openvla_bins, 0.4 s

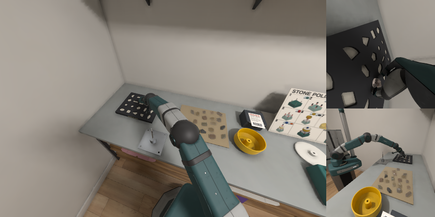R -128 -38 888, 26 22 94, -88 -36 32, 17, tips 15 25 125, 16 69 125, 7 45 62. Base. Head 41 48. Camera 1430, 0 -67 -74

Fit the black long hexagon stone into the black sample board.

139 118 112 128 129 129 49 128 128 128 128 127 128 128 127 131 128 128 128 128 128
